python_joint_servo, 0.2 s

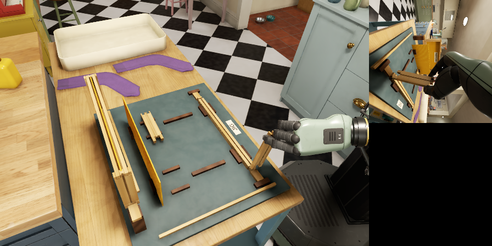R joints -50 4 126 -62 -87 -10, 520 171 168, 45 -68 -58, 89 39 24, 15, tips 19 34 148, 21 81 150, 8 54 76, -13 45 71. Torso joints 605. Base. Camera 775 577 658, -3 -68 -73, -100 4 1
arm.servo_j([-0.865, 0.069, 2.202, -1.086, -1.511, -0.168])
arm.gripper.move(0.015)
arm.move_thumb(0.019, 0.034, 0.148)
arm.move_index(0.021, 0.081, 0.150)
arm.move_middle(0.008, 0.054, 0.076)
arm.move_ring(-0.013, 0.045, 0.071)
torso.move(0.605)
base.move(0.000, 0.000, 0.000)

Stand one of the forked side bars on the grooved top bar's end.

arm.servo_j([-0.868, 0.065, 2.191, -1.104, -1.508, -0.157])
arm.gripper.move(0.000)
arm.move_thumb(0.024, 0.072, 0.133)
arm.move_index(0.027, 0.042, 0.134)
arm.move_middle(0.009, 0.053, 0.077)
arm.move_ring(-0.014, 0.045, 0.071)
